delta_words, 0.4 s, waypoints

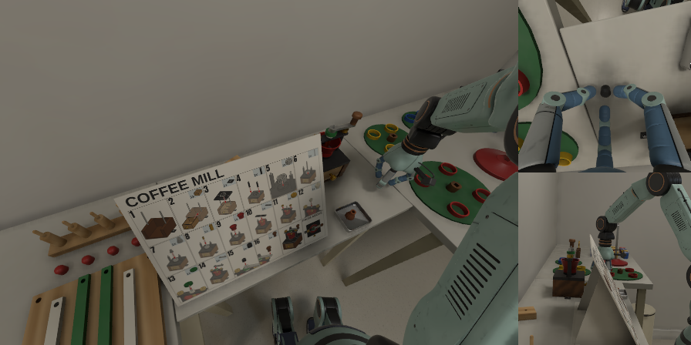R 411 523 374, 0 100 0, -96 0 28, 31, tips 0 -23 146, 20 12 146, -20 12 147. Camera 557, 0 79 61, 100 0 0

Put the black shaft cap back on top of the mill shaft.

R left 2 down 15 close 15t500507500i493497500m508496500
